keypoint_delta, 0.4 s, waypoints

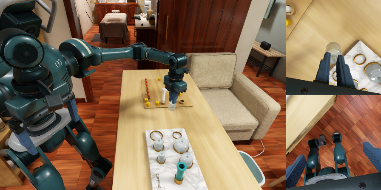R -215 306 286, 0 100 0, -48 0 -88, 110. L 150 485 661, 1 100 1, 52 1 -86, 13. Base. Camera 637, 0 57 82, 100 0 0

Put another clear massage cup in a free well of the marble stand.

R500500500 L513532422492500500508500497 B500500500
